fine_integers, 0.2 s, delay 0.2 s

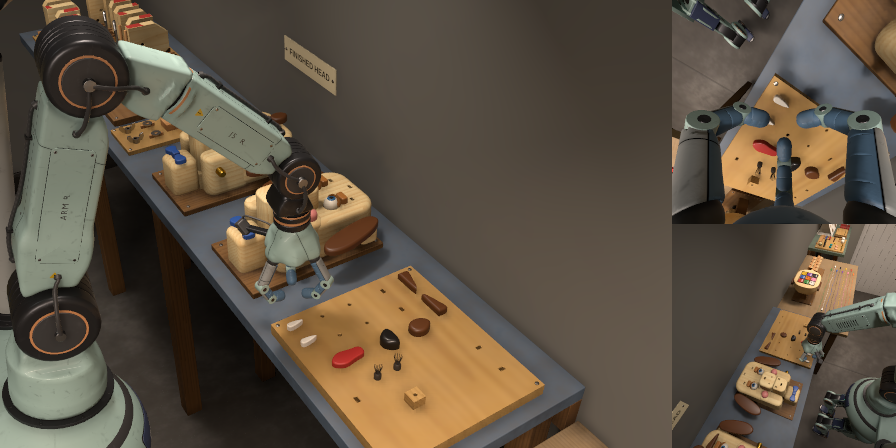R 349 -3 75, -1 0 -100, 97 23 -1, 33, tips 0 -26 132, 20 12 133, -21 12 132. Base. Camera -16 -933 957, 35 73 -59, 91 -42 2
34922,-342,7489,-19442,-24639,70,3303,0,-2590,13225,2047,1201,13259,-2054,1225,13235,0,0,0

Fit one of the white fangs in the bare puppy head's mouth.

34703,-925,3295,-19735,-24394,50,3329,0,-2472,13258,2183,1218,13299,-2190,1221,13296,5,2,0
